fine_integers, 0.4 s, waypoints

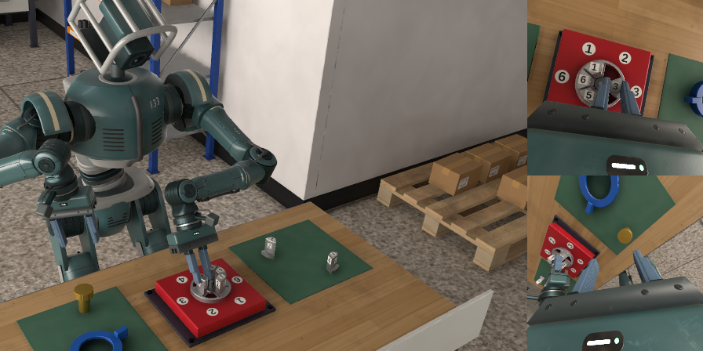R 412 -284 211, 11 19 -98, -56 -80 -22, 62. L 533 -30 87, 55 0 -84, 1 -100 0, 19. Base. Camera 1562 -747 1071, -67 57 -48, 60 79 10
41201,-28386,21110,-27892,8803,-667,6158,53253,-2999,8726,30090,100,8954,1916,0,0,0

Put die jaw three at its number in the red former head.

41198,-28391,21112,-27892,8804,-663,6158,53103,-3061,8923,30077,104,8939,3416,-16,7,-1
